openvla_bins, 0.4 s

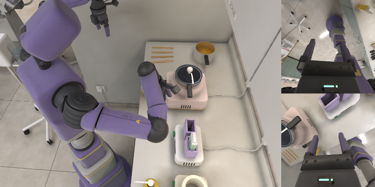R 104 30 858, 46 64 61, -49 76 -43, 56. L -178 -301 982, 4 61 79, 64 59 -49, 68. Camera 946, -4 -60 -80

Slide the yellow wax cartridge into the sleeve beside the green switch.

95 61 179 161 132 207 209 101 99 151 128 128 128 255
